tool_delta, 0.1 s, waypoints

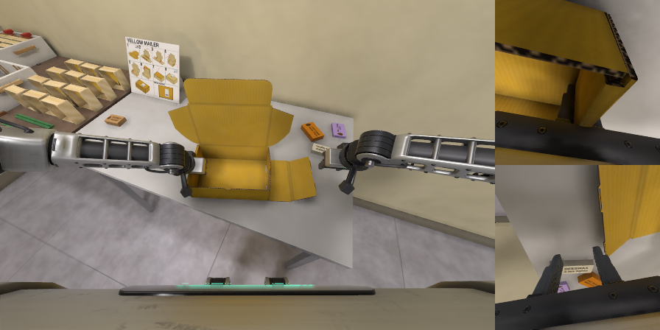R 276 458 324, 3 91 41, -99 -1 10, 47. L -186 517 345, 2 91 41, -100 0 5, 9. Base. Head 0 54. Camera 539, 0 81 58, 100 0 0

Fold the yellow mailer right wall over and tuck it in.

R513501532498499494500 L503500510500499500499 B500500500 E497497
